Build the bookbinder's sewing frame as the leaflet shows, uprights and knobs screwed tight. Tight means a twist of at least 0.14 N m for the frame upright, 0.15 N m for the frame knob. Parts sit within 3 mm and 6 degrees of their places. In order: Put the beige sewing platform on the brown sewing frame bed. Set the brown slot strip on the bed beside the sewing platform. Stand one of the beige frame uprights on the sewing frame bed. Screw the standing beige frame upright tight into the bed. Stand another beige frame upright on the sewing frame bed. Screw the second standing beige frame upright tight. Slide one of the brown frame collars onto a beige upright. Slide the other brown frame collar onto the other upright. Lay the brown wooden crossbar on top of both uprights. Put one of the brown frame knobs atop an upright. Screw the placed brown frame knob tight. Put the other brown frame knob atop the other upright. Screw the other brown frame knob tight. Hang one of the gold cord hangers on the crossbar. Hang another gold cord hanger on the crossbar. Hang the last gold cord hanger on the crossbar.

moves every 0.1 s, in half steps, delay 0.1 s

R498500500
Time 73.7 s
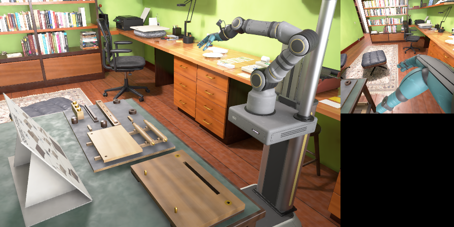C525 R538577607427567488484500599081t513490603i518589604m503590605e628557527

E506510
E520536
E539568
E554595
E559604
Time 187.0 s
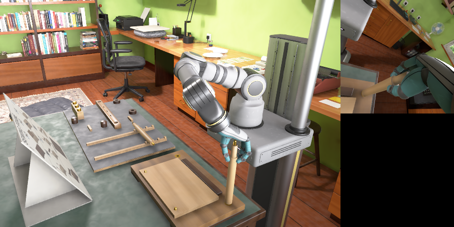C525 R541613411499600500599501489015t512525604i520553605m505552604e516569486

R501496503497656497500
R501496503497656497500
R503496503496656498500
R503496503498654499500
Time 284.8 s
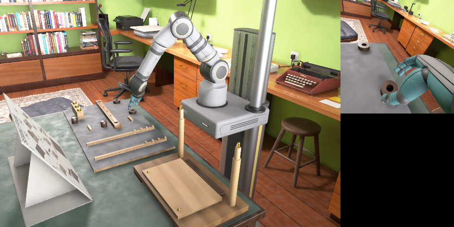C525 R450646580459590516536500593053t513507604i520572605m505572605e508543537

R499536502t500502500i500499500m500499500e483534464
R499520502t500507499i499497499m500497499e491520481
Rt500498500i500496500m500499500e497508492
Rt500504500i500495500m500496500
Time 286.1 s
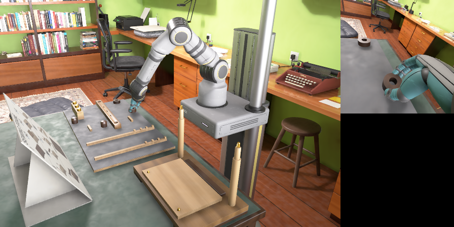C525 R450646580458590516535500594033t513517604i520562605m505562605e509544530

R526362455500474500500t501512498i500493499m500494498
R539360432500466500500t501514497m500493498
R538366408501458498500t501515497i500492499m500492498
R529376388501452498500t501516496i499491498
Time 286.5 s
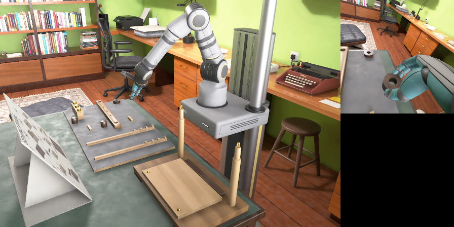C525 R455625570456590509520500598032t513517604i520562606m505562605e529530541

R517388372501448498500
R509398360500444500500i499492498
R511410350500444500500
R518420344500444500500
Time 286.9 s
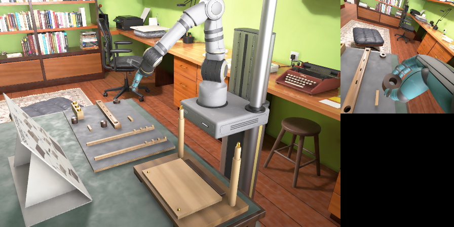C525 R457609550456590496492500600032t513517604i520561605m505562605e541526556

R531430341500444500500
R540438339500446500500
R555444341500446500500
R565450343499448502500
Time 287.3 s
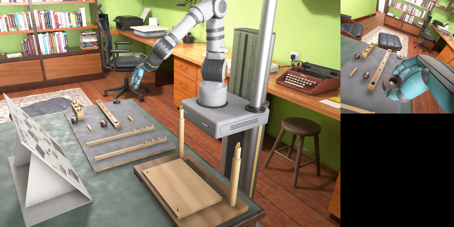C525 R463599525459590484464500593032t513517604i520561605m505562605e544526559

R578454348500450500500
R588458355500452500500
R599464360498452499500
R609466367498454499500
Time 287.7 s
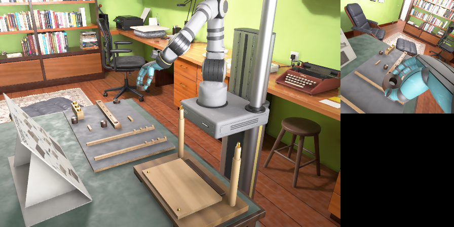C525 R475592501464590474441499581032t513517604i520561605m505562605e545526559

R620472376498454499500
R629476386500456500500
R635492398500458500500
R630508413500464500500
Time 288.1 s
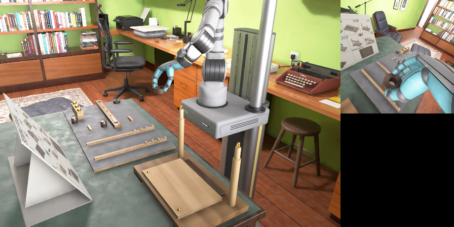C525 R495588482471590467423499564032t513517604i520561605m505562605e546526557

R601532439499472497500
R564546465
R529542484t501514498i499493499m500493498
R509528495498496499500t500511498i499494499m500494498
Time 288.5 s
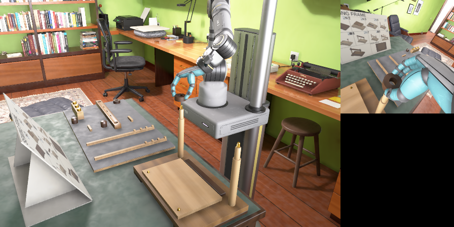C525 R508593474475590463416500555032t513517604i520561605m505562605e547526553

hold
R497504501
hold
hold
hold
